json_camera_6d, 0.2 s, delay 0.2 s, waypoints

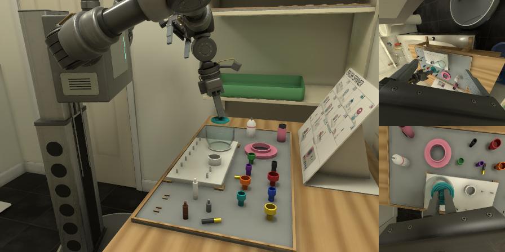R 101 -46 940, 28 90 34, 4 34 -94, 13. L -45 -315 1174, -6 96 -28, 54 26 80, 110. Base. Camera 440, -2 -94 -35
{"right": {"position": [0.101, -0.046, 0.940], "rotation": [0.959, -0.279, -0.056, 0.043, 0.339, -0.940], "gripper": 0.013}, "left": {"position": [-0.045, -0.315, 1.174], "rotation": [-0.838, 0.107, 0.536, 0.544, 0.264, 0.797], "gripper": 0.110}, "base": [0.000, 0.000, 0.000]}

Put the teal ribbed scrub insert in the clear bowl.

{"right": {"position": [0.102, -0.033, 0.959], "rotation": [0.958, -0.280, -0.057, 0.044, 0.343, -0.938], "gripper": 0.010}, "left": {"position": [-0.045, -0.316, 1.173], "rotation": [-0.838, 0.107, 0.535, 0.543, 0.264, 0.797], "gripper": 0.110}, "base": [0.000, 0.000, 0.001]}
